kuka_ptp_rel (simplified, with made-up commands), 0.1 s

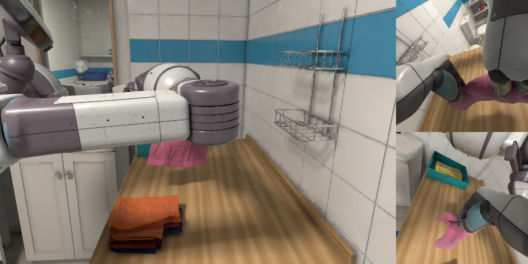R joints 122 8 -87 113 -115 68 -127, 515 302 235, 0 0 -100, 53 85 0, 0, tips 22 49 152, 30 61 153, 6 64 155. L joints 96 68 -56 108 107 -73 -36, 655 291 233, 0 -1 -100, -30 95 -1, 0, tips 20 -42 154, 27 -63 155, 5 -62 154. Torso joints 412. Base. Camera 407 -763 543, 22 94 -26, 97 -23 1

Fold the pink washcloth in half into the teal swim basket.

R: PTP_REL {A1 0.04, A2 -0.88, A3 -0.02, A4 -0.57, A5 -0.13, A6 0.13, A7 0.31}
R: GRIP(0.2)
L: PTP_REL {A1 -0.37, A2 0.74, A3 0.30, A4 -0.06, A5 0.50, A6 -0.09, A7 -0.78}
